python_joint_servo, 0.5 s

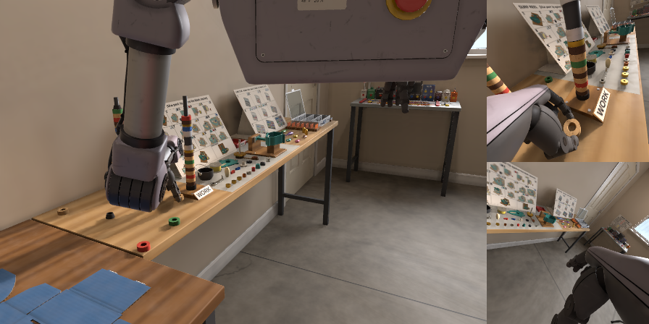R joints -39 132 134 18 -36 119, 465 -290 305, 0 0 -100, 100 0 0, 96, tips 15 -12 123, 26 105 124, 5 106 125, -16 106 122, -40 102 103. L joints 5 15 86 21 -53 25, 530 338 25, 9 -36 -93, -94 -35 5, 14, tips 13 -25 124, 22 -65 125, 5 -44 68, -11 -40 60, -27 -38 55. Torso joints 518. Base. Camera -470 116 445, 95 1 -30, 0 -100 -2
right.servo_j([-0.683, 2.308, 2.338, 0.307, -0.625, 2.071])
right.gripper.move(0.096)
right.move_thumb(0.015, -0.012, 0.123)
right.move_index(0.026, 0.105, 0.124)
right.move_middle(0.005, 0.106, 0.125)
right.move_ring(-0.016, 0.106, 0.122)
right.move_little(-0.040, 0.102, 0.103)
left.servo_j([0.095, 0.258, 1.507, 0.374, -0.918, 0.435])
left.gripper.move(0.014)
left.move_thumb(0.013, -0.025, 0.124)
left.move_index(0.022, -0.065, 0.125)
left.move_middle(0.005, -0.044, 0.068)
left.move_ring(-0.011, -0.040, 0.060)
left.move_little(-0.027, -0.038, 0.055)
torso.move(0.518)
base.move(0.000, 0.000, 0.000)

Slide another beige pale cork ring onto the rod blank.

left.servo_j([0.119, 0.347, 1.772, 0.430, -1.185, 0.515])
left.gripper.move(0.000)
left.move_thumb(0.016, -0.032, 0.123)
left.move_index(0.022, -0.059, 0.124)
left.move_middle(0.005, -0.045, 0.066)
left.move_ring(-0.011, -0.041, 0.058)
left.move_little(-0.027, -0.039, 0.053)
